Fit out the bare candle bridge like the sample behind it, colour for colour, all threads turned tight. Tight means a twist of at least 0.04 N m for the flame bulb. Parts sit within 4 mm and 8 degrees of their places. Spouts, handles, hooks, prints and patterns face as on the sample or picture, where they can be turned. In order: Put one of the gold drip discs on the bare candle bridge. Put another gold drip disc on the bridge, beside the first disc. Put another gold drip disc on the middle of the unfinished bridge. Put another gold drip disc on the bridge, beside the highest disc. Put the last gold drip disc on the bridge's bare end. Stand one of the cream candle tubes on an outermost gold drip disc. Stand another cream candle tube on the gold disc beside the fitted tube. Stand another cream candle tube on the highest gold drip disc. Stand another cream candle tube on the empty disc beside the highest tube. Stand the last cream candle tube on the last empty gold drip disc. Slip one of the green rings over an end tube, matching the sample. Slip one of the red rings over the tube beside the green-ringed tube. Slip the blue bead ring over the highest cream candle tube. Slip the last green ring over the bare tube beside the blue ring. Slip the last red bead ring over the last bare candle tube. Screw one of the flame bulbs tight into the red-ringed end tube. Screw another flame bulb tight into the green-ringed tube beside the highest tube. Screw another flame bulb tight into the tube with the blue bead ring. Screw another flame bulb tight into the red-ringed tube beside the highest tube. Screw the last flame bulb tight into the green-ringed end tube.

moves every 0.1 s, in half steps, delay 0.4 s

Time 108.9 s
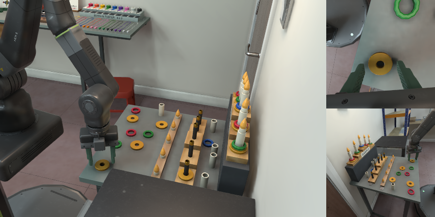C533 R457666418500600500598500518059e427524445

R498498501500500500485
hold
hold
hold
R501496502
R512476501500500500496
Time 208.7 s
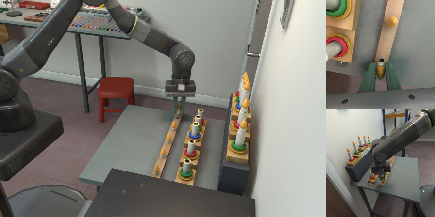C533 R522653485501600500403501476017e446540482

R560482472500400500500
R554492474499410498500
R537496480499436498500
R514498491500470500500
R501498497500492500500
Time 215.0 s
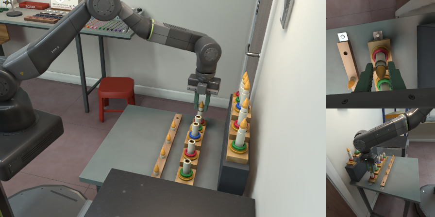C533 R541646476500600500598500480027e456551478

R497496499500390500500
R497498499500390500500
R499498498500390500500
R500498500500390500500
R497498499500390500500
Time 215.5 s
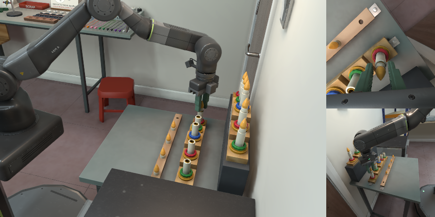C533 R541646476500600500559500580027e456551478

R496498500499390498500
R497498499499390498500
R498498501500390500500
R497498499500390500500
R497498499500392500500
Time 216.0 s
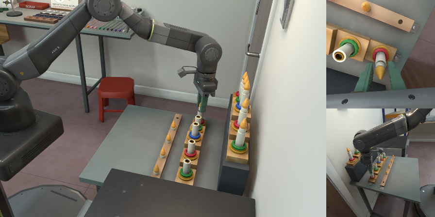C533 R541646476500600500461500592027e456551478

R497496499500392500500
R500498500499390498500
R497498499499390498500
R497498499500390500500
R497498499500390500500
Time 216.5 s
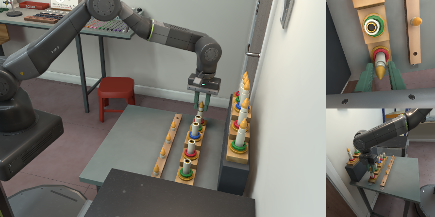C533 R541646476500600500401500513027e456551478

R497498499500390500500
R497498499499390498500
R498498501499390498500
R498498501500416500500
R497496499500460500500
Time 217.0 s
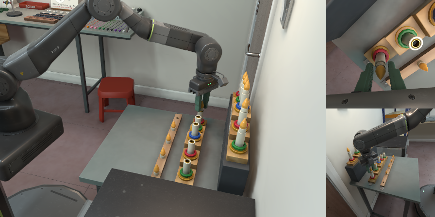C533 R541646476500600500431500428027e456551478

R497498499
hold
hold
R499498498500500500488
hold
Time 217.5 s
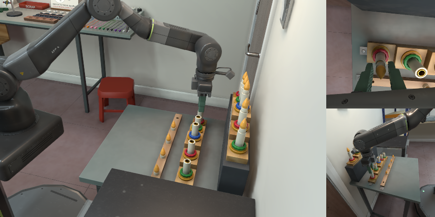C533 R541646476500600500494500400027e456551478

R497498499
hold
R497498499500524500496
R497498499500568500500
R497498499502600499500
R497498499502610499500
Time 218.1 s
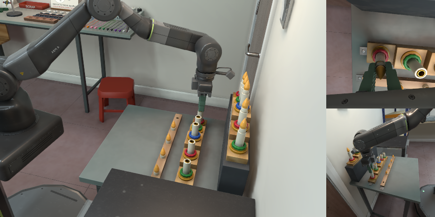C533 R542646476500600500494500400017e456551478

R498498501500610500500
R498498501500608500500
R498498501502610499500
R498498501502610499500
R498498501500610500500
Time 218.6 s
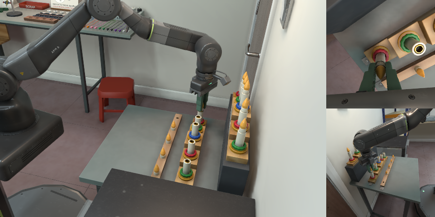C533 R542646476500600500427500432017e456551478

R498498501500610500500
R498498501502610499500
R498498501502610499500
R498498501500610500500
R498498501500608500500
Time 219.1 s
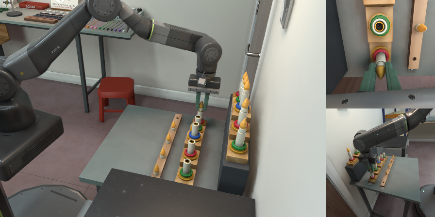C533 R541646476500600500408500538017e456551478

R498498501502608499500
R498498501502610499500
R497498499500610500500
R497498499500610500500
R498498501500610500500
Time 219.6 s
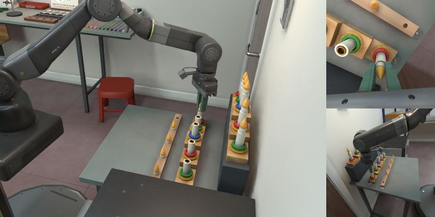C533 R541646476500600500486500599017e456551478

R498498501500610500500
R498498501500610500500
R497498499500610500500
R497498499500610500500
R497498499500610500500
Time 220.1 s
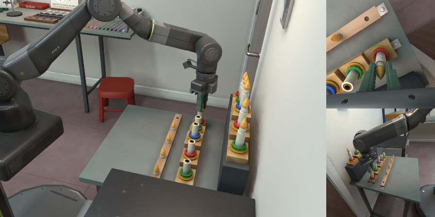C533 R541646476500600500571500570017e456551478

R497498499500610500500
R497498499500610500500
R497498499500610500500
R497498499500608500500
R497498499500584500500
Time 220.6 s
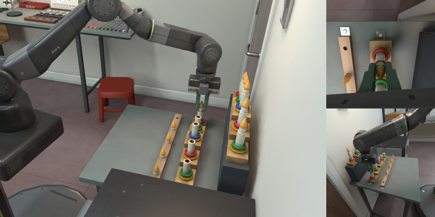C533 R542646476500600500593500464017e456551478

R497498499500542500500
hold
hold
hold
hold
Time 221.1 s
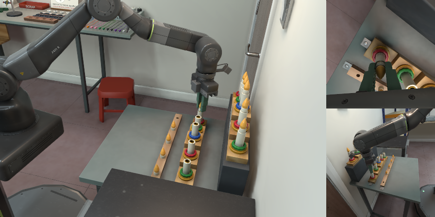C533 R542646476500600500540500408017e456551478

hold
hold
hold
R497496499500500500510
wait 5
R497500499500474500500
R497500499500430500500
R497498499500402500500
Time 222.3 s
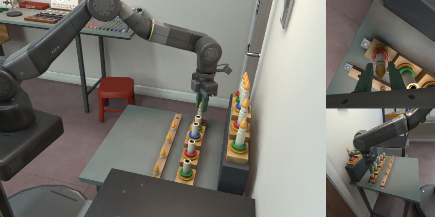C533 R541646476500600500539500408027e456551478

R497498499500392500500
R497498499500390500500
R497498499500390500500
R498498501500390500500
R498498501502390499500
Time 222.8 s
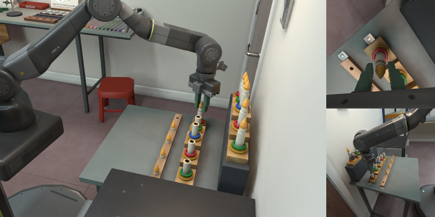C533 R541646476500600500581500441027e456551478

R497498499502390499500
R497498499499390498500
R497498499499390498500
R497498499500392500500
R497498499500392500500
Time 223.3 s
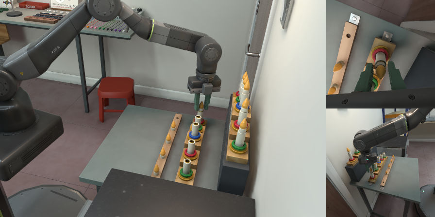C533 R541646476500600500595500531027e456551478

R498498501500390500500
R498496501500390500500
R497498499499390498500
R497498499499390498500
R497498499500390500500
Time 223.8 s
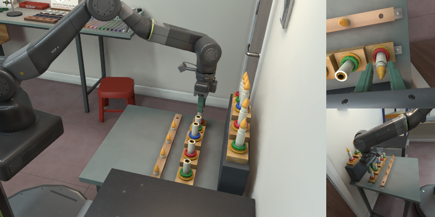C533 R541646476500600500522499598027e456551478

R499498498500390500500
R499498498499390498500
R497498499499390498500
R496498500500390500500
R498498501500392500500
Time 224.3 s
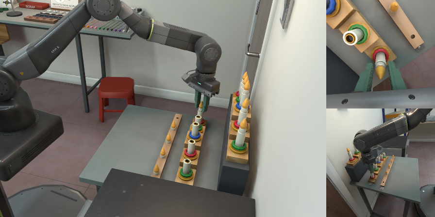C533 R541646476500600501420500560027e456551477

R500498500499392498500
R497498499499390498500
R497498499500390500500
R497498499500390500500
R497498499499390498500
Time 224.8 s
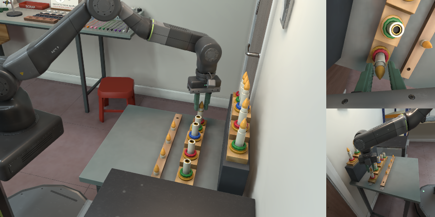C533 R541646476500600501404500472027e456551478

R497498499499416498500
R498498501500460500500
hold
hold
R497498499500500500500
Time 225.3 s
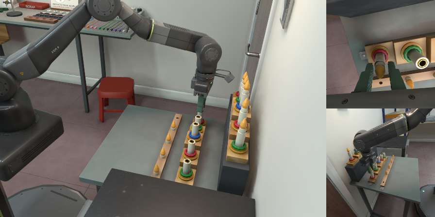C533 R541646476500600500476500403027e456551478

hold
hold
R497498499500500500488
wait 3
R497498499500500500496
hold
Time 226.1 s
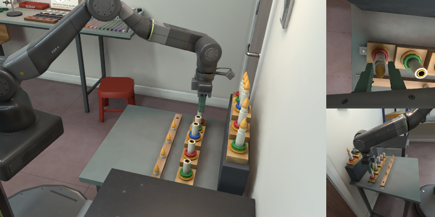C533 R541646476500600500494500400027e456551478

R497498499500526500500
R497498499500570500500
R497498499500598500500
R497498499500608500500
R497498499500610500500
R497498499500610500500
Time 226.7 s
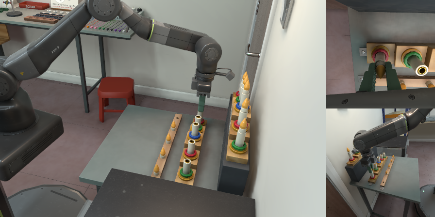C533 R541646476500600500470500405017e456551478

R496498497500610500500
R496498497500610500500
R496498497500610500500
R496498497500608500500
R496498497500608500500
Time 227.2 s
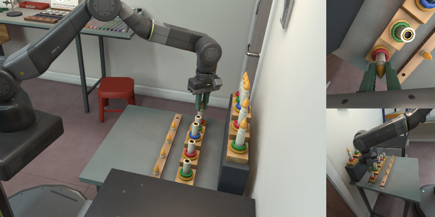C533 R541646476500600500403500477017e456551478

R496498497500610500500
R496498497500610500500
R496498497500610500500
R495498498500610500500
R495498498500610500500
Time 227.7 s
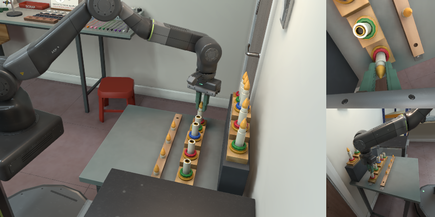C533 R542646476500600500431500572017e456551478

R495498498500610500500
R495498498500610500500
R496498500500610500500
R496498500500610500500
R496498500500610500500
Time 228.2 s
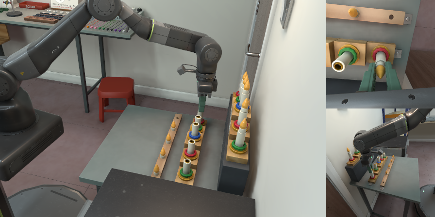C533 R542646476500600500517500599017e456551478

R496498500502610499500
R496498500502608499500
R496498500500608500500
R497498499500610500500
R497498499502610499500
